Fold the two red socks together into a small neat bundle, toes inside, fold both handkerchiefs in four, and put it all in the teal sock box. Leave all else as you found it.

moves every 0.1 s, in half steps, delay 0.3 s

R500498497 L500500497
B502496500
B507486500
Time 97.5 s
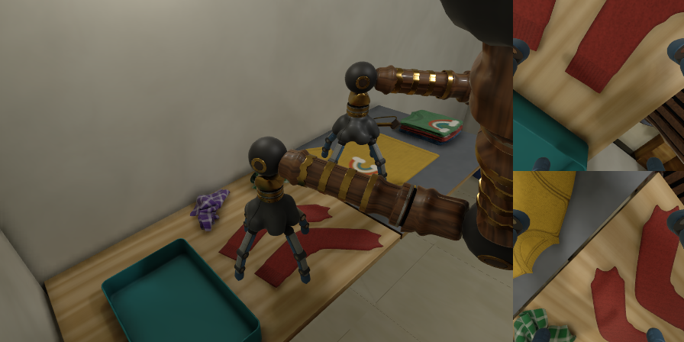C535 R562650466500600500422500438195t500390679i609500679m500609679r391500679e663584446 L497662397500600500578500562196t500610679i610500679m500390679r390500679e584596339

B513473501
B519462502
B522455502
B523454501
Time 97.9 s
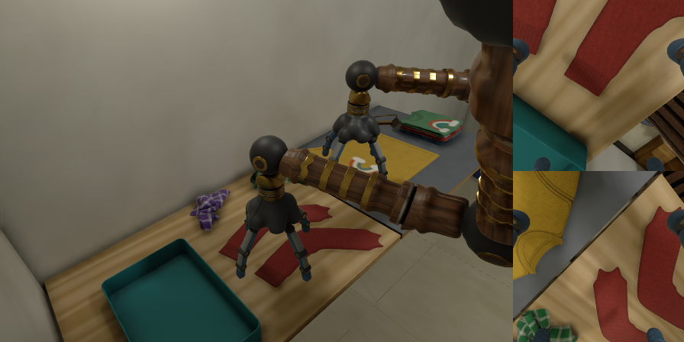C535 R563649469500600500422500438195t500390679i609500679m500609679r391500679e665584449 L499662399500600500578500562196t500610679i610500679m500390679r390500679e586596342

B522457501
B518464501
B512475501
B505489500
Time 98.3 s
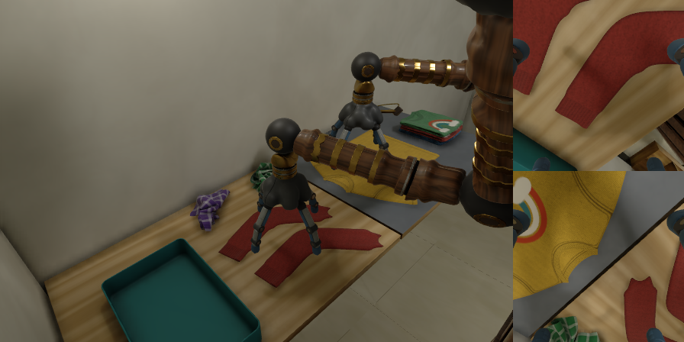C535 R572650490500600499422500437195t500390679i609500679m500609679r391500679e672584467 L508663420500600499578500563196t500610679i610500679m500390679r390500679e594596360

hold
hold
hold
hold
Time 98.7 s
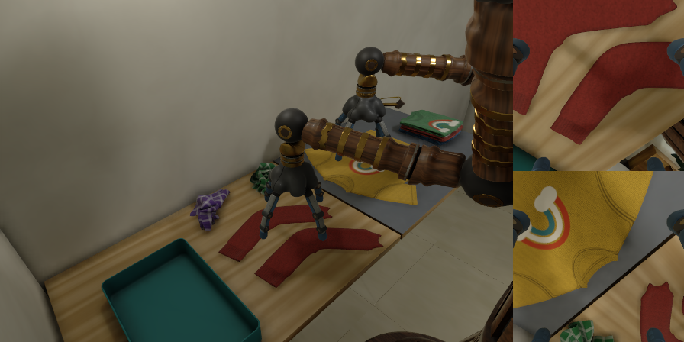C535 R576650499500600499422499437195t500390679i609500679m500609679r391500679e678584479 L512662429500600499578501563196t500610679i610500679m500390679r390500679e600596371

hold
hold
hold
hold
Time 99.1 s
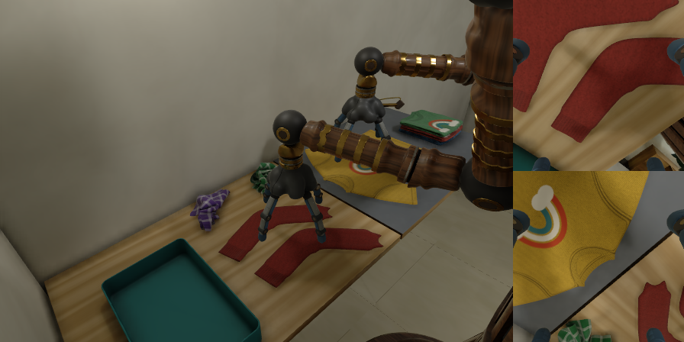C535 R575650498500600500422500437195t500390679i609500679m500609679r391500679e677584478 L512662428500600500578500563196t500610679i610500679m500390679r390500679e599596371

hold
hold
Li504500499r496500499
Li514500494r486500494
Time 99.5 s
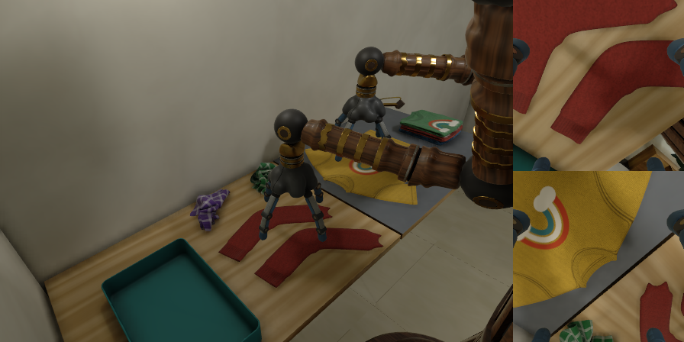C535 R576650498500600500422500437195t500390679i609500679m500609679r391500679e678584479 L512662428500600500578500563196t500610679i610500679m500390679r390500679e599596371

Li525500487r475500487
Li529500482r471500482
R500498497 Li519500487r481500487
Li512500490r488500490
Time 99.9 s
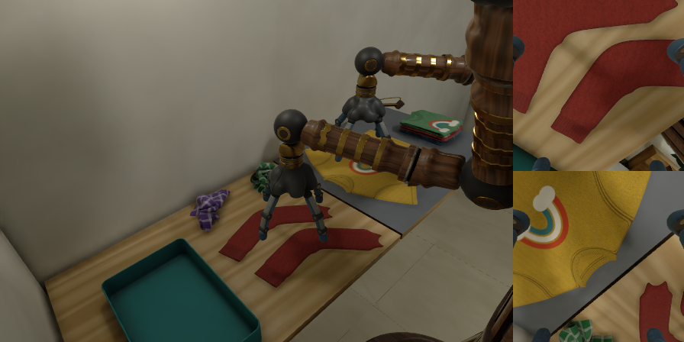C535 R576650498500600500422500437195t500390679i609500679m500609679r391500679e678584479 L512662428500600500578500563196t500610679i619500676m500390679r381500676e599596371

Li506500495r494500495
hold
hold
Ri505500498r495500498
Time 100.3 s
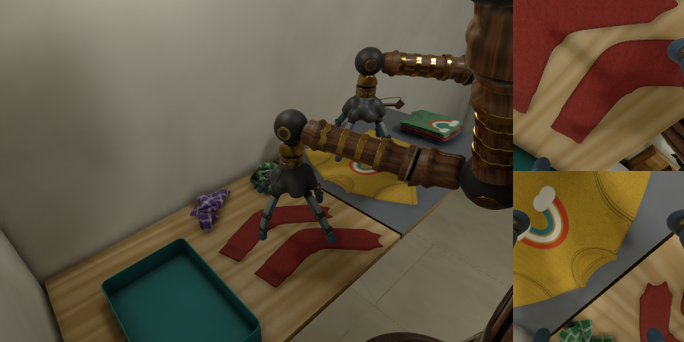C535 R576650498500600500422500437195t500390679i609500679m500609679r391500679e678584479 L512662428500600500578500563196t500610679i643500659m500390679r357500659e599596371

Ri515500494r485500494
Ri526500487r474500487
Ri529500482r471500482
Ri522500484r478500484
hold
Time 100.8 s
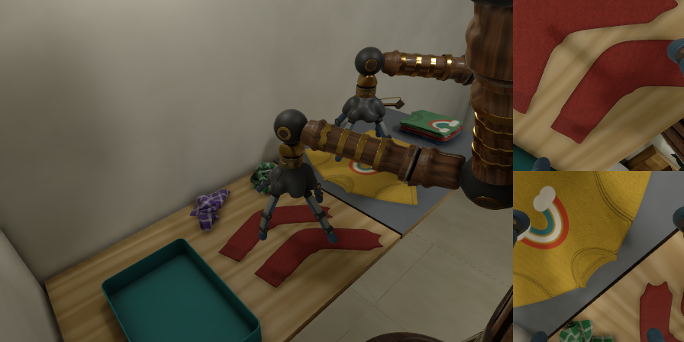C535 R576650498500600500422500437195t500390679i619500675m500609679r381500675e678584479 L512662428500600500578500563196t500610679i646500657m500390679r354500657e599596371

hold
hold
R497498494500502500500t500502500m500499500 L496500498500508500500t500498500m500502500
R495500491t500507500m500493500 L492500497500518500500t500492500m500507500
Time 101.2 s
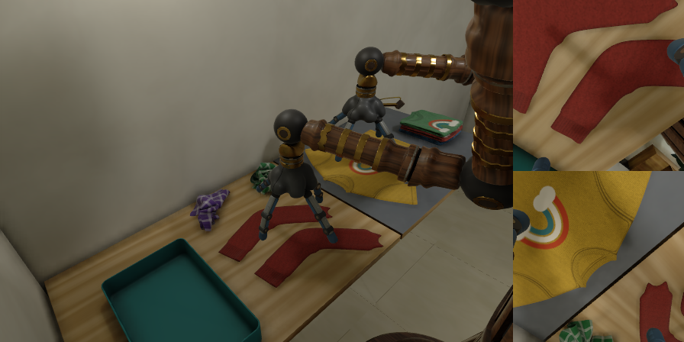C535 R576650498500600500422500437195t500390679i645500658m500609679r355500658e678584479 L512662428500600500578500563196t500610679i646500657m500390679r354500657e599596371

R488502487500504500500t500512500m500488500 L483498497500534500500t500488500m500512500
R483504483500506500500t500511500m500489500 L476498498501548499500t500489500m500511500
R482504481500508500500t500508500m500489500 L470500498501556499500t500492500m500511500
R482504481500510500500t500505500m500489500 L470500498500560500500t500495500m500511500
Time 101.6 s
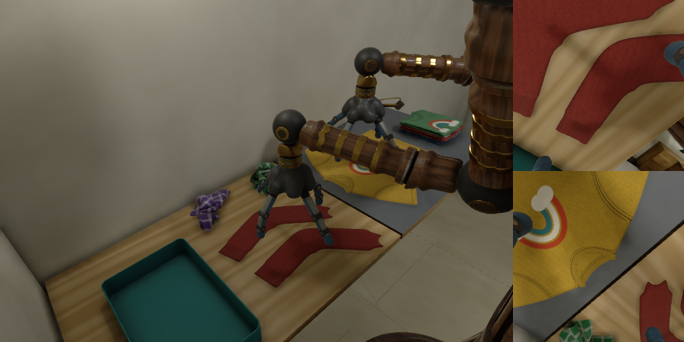C535 R575650498500600500421500438189t500396679i646500657m500604679r354500657e677584478 L511663428500600500584500555189t500604679i646500657m500396679r354500657e597598370

R481506480501510499500t500505500m500489500 L472500497500560500500t500495500m500511500
R482506478501508499500t500506500m500489500 L473500498501560499500t500494500m500511500
R483504480501508501500t500507500m500489500 L470500498501560499500t500493500m500511500
R482504481501508501500t500508500m500489500 L470500498501560499500t500492500m500511500
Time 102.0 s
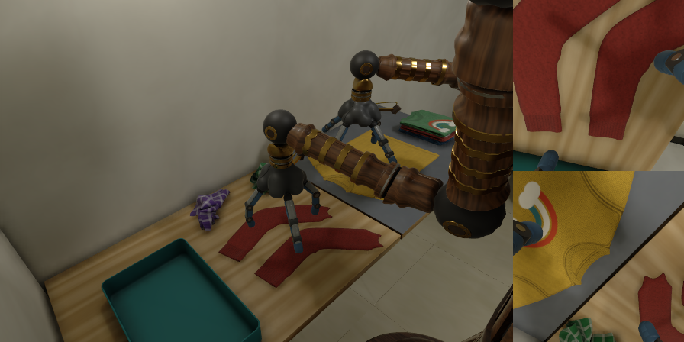C535 R571651494500600499417500444163t500407679i646500657m500590679r354500657e674587477 L505662428499600499599501514163t500593679i646500657m500410679r354500657e585605363

R481506480500508500500t500508500m500489500 L472500497501558499500t500492500m500511500
R481506480500508500500t500508500m500489500 L472502497501558499500t500492500m500512500
R482504481500508500500t500508500m500488500 L475500497501554499500t500492500m500512500
R483504483500508500500t500508500m500488500 L479500495501548499500t500492500m500512500
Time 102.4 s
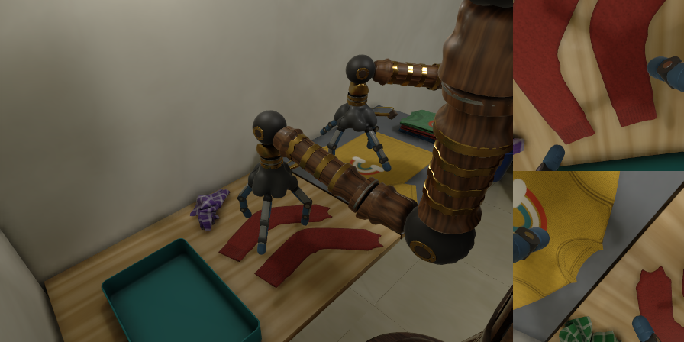C535 R567653490500600500414500449141t500416679i646500657m500576679r354500657e670589475 L498663429500600499595500469141t500584679i646500657m500424679r354500657e570610354

R485504484500508500500t500508500m500488500 L482500493501548499500t500492500m500512500
R482504481501508501500t500509500m500487500 L485500490501552499500t500491500m500512500
R479506478501508501500t500511500m500489500 L489500486503558500500t500489500m500511500e508500503
R481506477500508500500t500512500m500494500 L493500484503560500500t500488500m500506500e538500519
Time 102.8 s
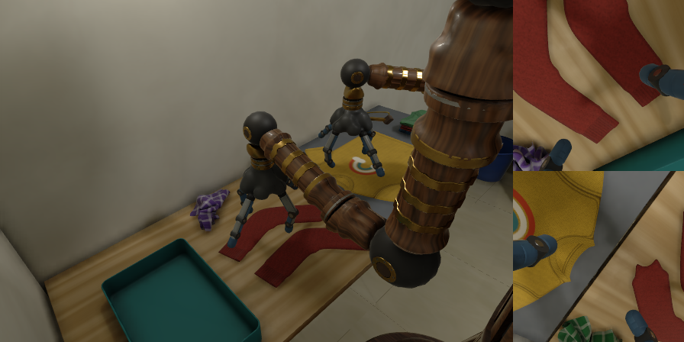C535 R563654487500600500411500454116t500426679i646500657m500562679r354500657e666592473 L493663429500600499575500434116t500574679i646500657m500438679r354500657e552612345

R483506480500510500500t500512500m500496500 L499502482500570500500t500488500m500504500e541500516
R481506480500510500500t500513500 L499500482499566501500t500488500e522500509
R479506478500510500500t500507498i498500502m500489497r502500502 L496500484499560501500t500493498i498500502m500512497r502500502
R479506478501510501500t500502500i500500501m500500499r500500501 L493500484500560500500t500498500i500500501m500501500r500500501
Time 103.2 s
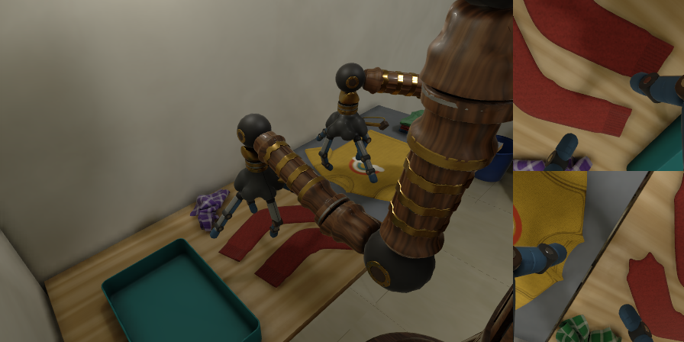C535 R558656483500600500408500460091t500440679i646500657m500551679r354500657e662594470 L490663427500600501540500409091t500560679i646500657m500449679r354500657e550612343

R479506478501510501500t500502500m500502500 L493500484500560500500t500498500m500498500
R479506478500510500500 L496500484500560500500
R476506475501510499500 L489500488500558500500
R468510467500514500500i501500499r499500499 L476498498501554501500i501500498r499500499
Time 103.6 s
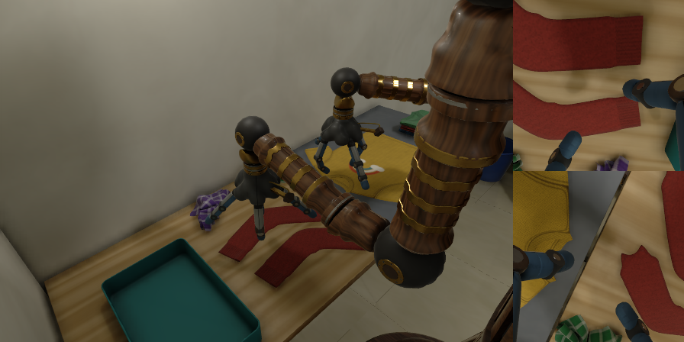C535 R554657479500600500405500468078t500449679i646500658m500546678r354500658e658596468 L489663424500600500494500400077t500551679i646500658m500455678r354500658e554612345

R458512460501518501500 L462500506501544501500r498500498
R453514457501522501500 L449502516500530500500i503500497
R451516452501522501500i502500498r498500498 L442500523500522500500i503500497e373484480
R457514458500518500500 L444498523500516500500i503500497e391480491
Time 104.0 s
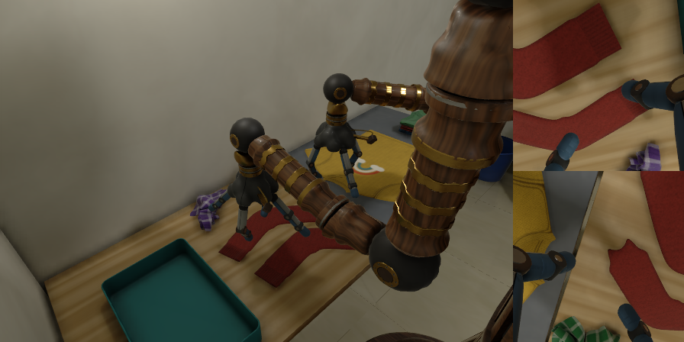C535 R548659473500600500403500477078t500451679i645500659m500549679r355500659e652599464 L485663423500600501454501411079t500549679i643500660m500451679r356500659e551612343

R470510468501514501500 L459496520503510500500i503500497e417480494
R483506483501510501500 L476496512503506500500i503500497
R496502490 Li503500497
R503498497
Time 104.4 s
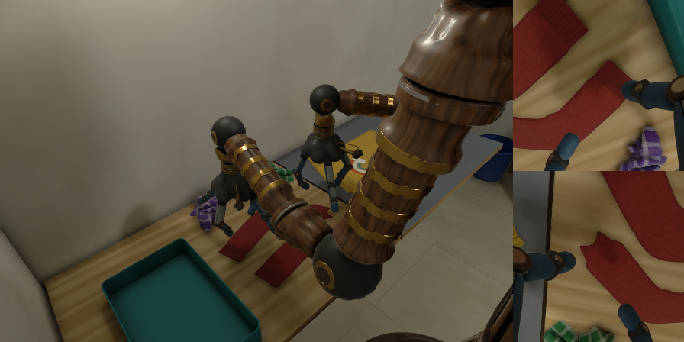C535 R538663464501600500400501492078t500451679i644500659m500549679r356500659e642602459 L473664428500600499440499420079t500549679i641500662m500451679r356500659e528610339

Li503500497
Li503500497
hold
hold
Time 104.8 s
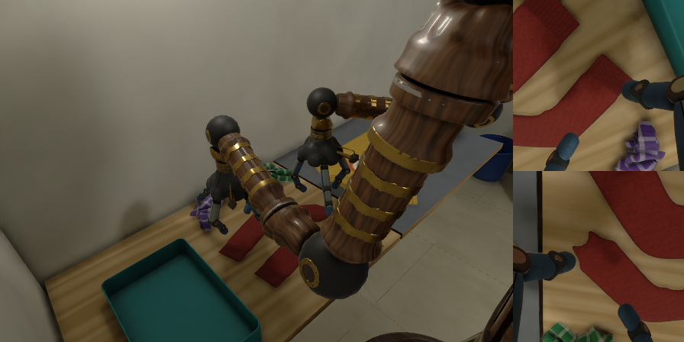C535 R536663462500600501400500495078t500451679i644500659m500549679r356500659e640602457 L471663429500600500438500421079t500549679i639500664m500451679r356500659e522608339

R503498500 L503498497
Li506500495
hold
hold
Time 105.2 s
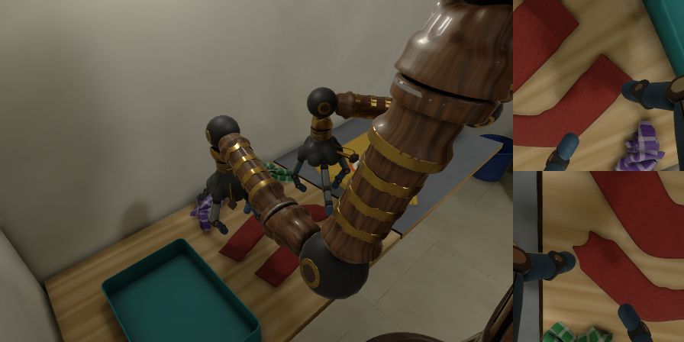C535 R536664462500600500400500495078t500451679i644500659m500549679r356500659e640602457 L471663429500600500438500421079t500549679i637500665m500451679r356500659e522608339

Rt500503500i502500498m500497500r498500498 Lt500497500i508500493m500503500r498500498
Rt500509500m500492500 Lt500491500i507500494m500508500
Rt500512500m500488500 Lt500488500m500511500
Rt500512500m500488500 Lt500488500m500512500
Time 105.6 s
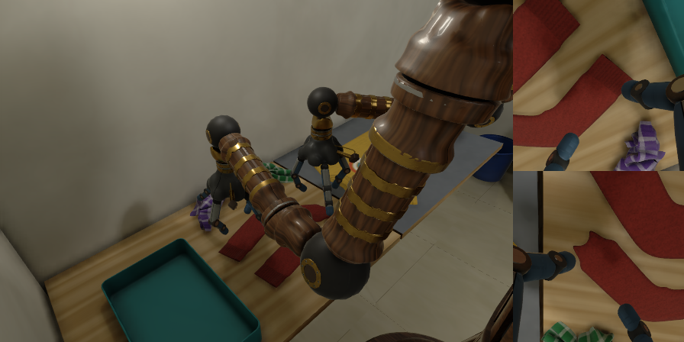C535 R536663462500600500400500495078t500451679i644500660m500549679r356500659e640602457 L471663429500600500438500421079t500549679i640500663m500451679r356500659e522608339

Rt500501500m500496500 Lt500496500m500508500
Rt500509496i501500499m500487495r499500499 Lt500492497i499500501m500513496r499500499
Rt500503500i503500497m500497500r497500497 Lt500497500i500500499m500502500r497500497
Rt500504499i503500498m500494498r497500498 Lt500497499i499500500m500505498r497500497
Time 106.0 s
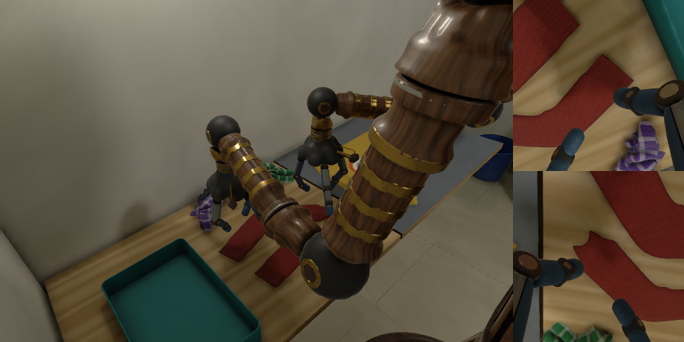C535 R536663462500600500400500495053t500464679i643500660m500537679r357500660e640602457 L471663429500600500438500421054t500536679i646500658m500463679r357500660e522608339

Rt500513494i500500499m500480491r500500499 Lt500487494i498500502m500519491r500500499
Rt500500501i503500497m500501501r497500497 Lt500500501i503500497m500500501r497500497
Rt500503499i500500499m500495499r500500499 Lt500496499i503500497m500505498r497500498
Rt500510495i495500504m500487493r505500504 Lt500490495i499500501m500513493r499500499
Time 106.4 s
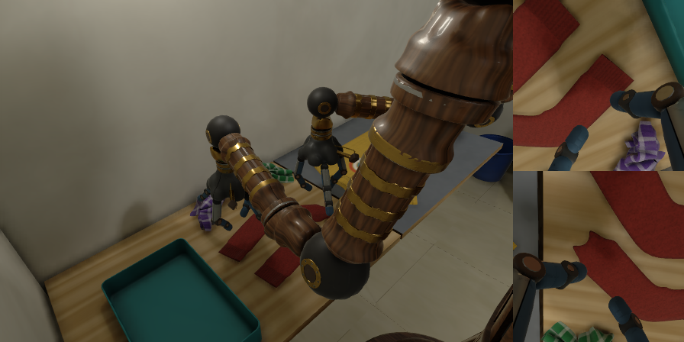C535 R536663462500600500400500495042t500469677i643500660m500530677r356500660e640602457 L471663429500600500438500421042t500531677i641500662m500470677r358500661e522608339

Rt500496502i502500499m500507503r498500499 Lt500504502i505500496m500493503r495500496
Li505500496m500488506
Rm500515507 Li505500496
Li503500497
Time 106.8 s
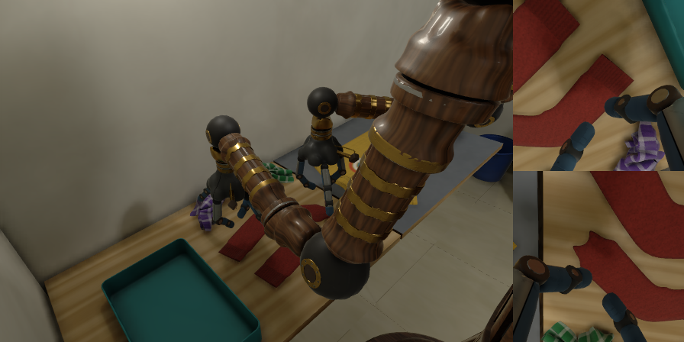C535 R536663462500600500400500495018t500479673i641500661m500516671r359500661e640602457 L471663429500600500438500421017t500520673i640500663m500484671r358500661e522608339

R501500499 L501502499r499500499
R501508499 L501510499i502500498
R500520500 L500520497i504500496
R499540501 L497538497i504500496
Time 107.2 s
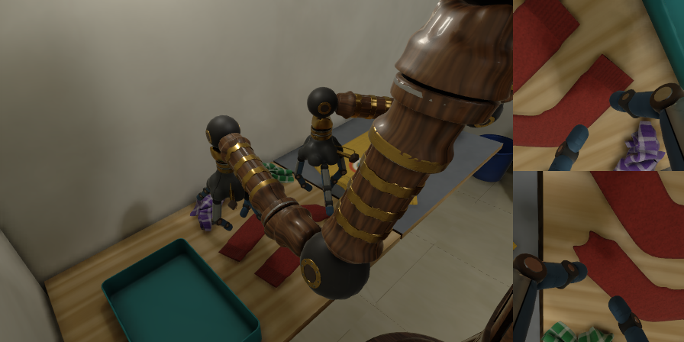C535 R536663462500600500400500495044t500468679i645500659m500531678r355500658e640602457 L471663429500600500438500421043t500531679i644500660m500469679r355500658e522608339

R497556500500498500500 L494554500
R496564498 L494562500i504500496
R494564500 L494564500
R494560500500498503500e492498500 L496560498
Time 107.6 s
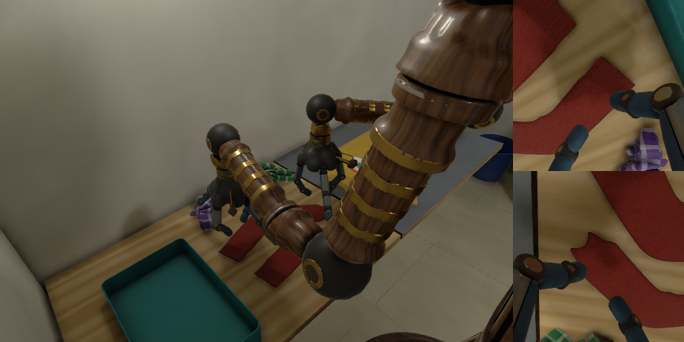C535 R536670463501600500400501495044t500468679i645500659m500532678r355500659e639602456 L471670429500600500438500421044t500532679i643500660m500468679r354500657e523608339

R497552500 L497552497
R500538500 L499538499
R501526499 L501526499
R501516499 L501514499
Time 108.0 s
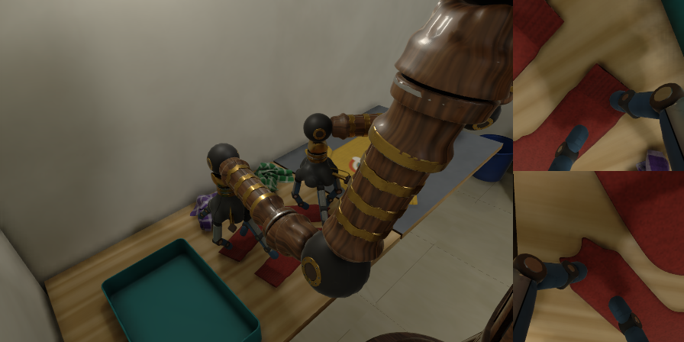C535 R534684463500600500400500493044t500468679i645500659m500532678r355500659e637603455 L469684429500600500438500421044t500532679i643500660m500468679r354500657e523608339

R501508499 L501508499
hold
hold
hold
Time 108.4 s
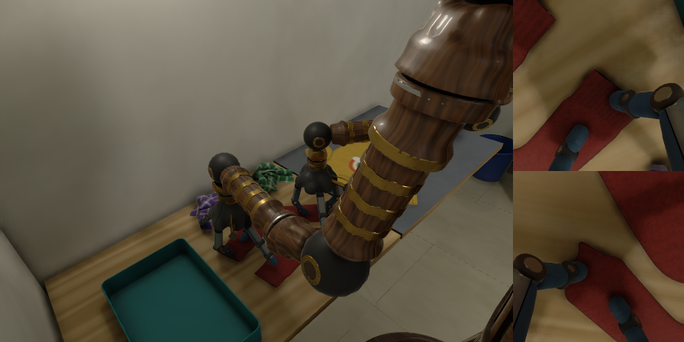C535 R534689463500600500400500493044t500468678i645500659m500531678r355500659e637603454 L469689429500600500438500421044t500531679i643500660m500468679r354500657e523608340

Rt500500501m500501501
Li503500497
Rt500504501m500496501 Lt500496500m500504500
R503502497t500505500 L501502501
R499502496t500506500m500495500 L503502503t500496500m500504500
R493502498t500506500m500494500 L507502504t500496500m500504500
R492502500t500505500m500495500 L511500506m499504501
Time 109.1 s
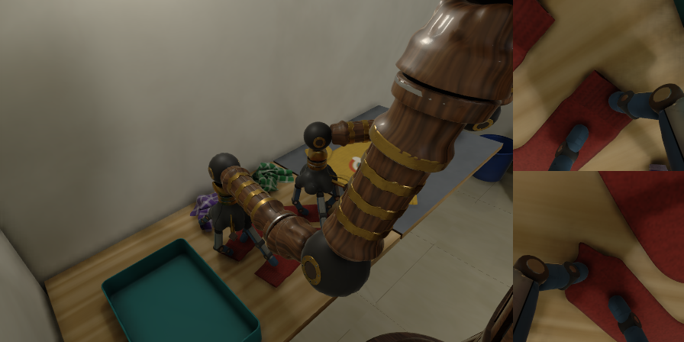C535 R534689463500600500400500493040t500471679i645500659m500530679r355500659e637603454 L469690429500600500438500421040t500529678i643500661m500470679r354500657e523608340

R494502500t500505500m500496500 L510500504t500497501m499504501
R496502498t500505500m500496500 L508502503t500497501m500504501
R496500498t500505500m500496500 L507502504t500496500m500504500
R494500500t500504500m500496501 L507502504t500495500m500505500
